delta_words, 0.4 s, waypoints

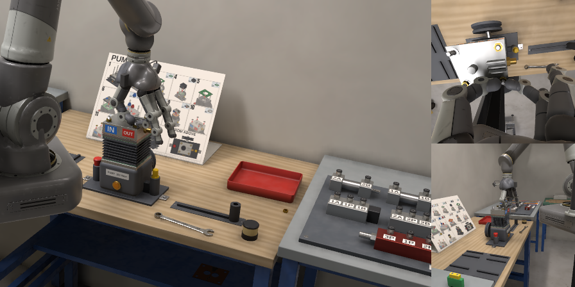R -159 599 1502, -1 100 -1, 87 0 -49, 7, tips 0 -16 158, 30 97 176, 0 14 161, -30 96 176. Base. Camera 1596, 4 39 92, 100 -9 0

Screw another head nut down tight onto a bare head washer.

R down 1 away 1 tipaway 0 open 14t500493500i500515491m500507500r500517490
